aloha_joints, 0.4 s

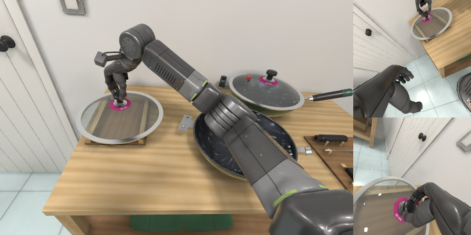R joints 87 24 -51 68 58 -80 12, 679 -145 124, 0 0 -100, 93 38 0, 33, tips 22 22 124, 18 73 125, 0 69 125, -10 42 62, -22 41 56. L joints 96 55 -52 114 90 -107 36, 422 240 201, -25 9 -96, -91 33 26, 67, tips 15 -6 124, 21 -88 126, 4 -87 125, -12 -88 122, -27 -87 110. Torso joints 205. Base. Head -30 33. Camera 138 -44 460, 65 -42 -64, -50 -87 7
[1.674, 0.962, -0.903, 1.983, 1.578, -1.864, 0.634, 0.69, 0.015, -0.006, 0.124, 0.021, -0.088, 0.126, 0.004, -0.087, 0.125, -0.012, -0.088, 0.122, -0.027, -0.087, 0.110, 1.511, 0.416, -0.896, 1.190, 1.010, -1.403, 0.205, 0.35, 0.022, 0.022, 0.124, 0.018, 0.073, 0.125, 0.000, 0.069, 0.125, -0.010, 0.042, 0.062, -0.022, 0.041, 0.056, 0.205, 0.000, 0.000, 0.000, -0.524, 0.577]

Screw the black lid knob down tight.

[1.674, 0.962, -0.904, 1.983, 1.578, -1.864, 0.634, 0.69, 0.015, -0.006, 0.124, 0.021, -0.088, 0.125, 0.004, -0.088, 0.125, -0.012, -0.087, 0.122, -0.028, -0.090, 0.108, 1.511, 0.416, -0.897, 1.190, 1.011, -1.404, 0.206, 0.44, 0.021, 0.017, 0.124, 0.022, 0.077, 0.126, 0.000, 0.075, 0.126, -0.010, 0.042, 0.062, -0.021, 0.041, 0.055, 0.205, 0.000, 0.000, 0.000, -0.523, 0.578]
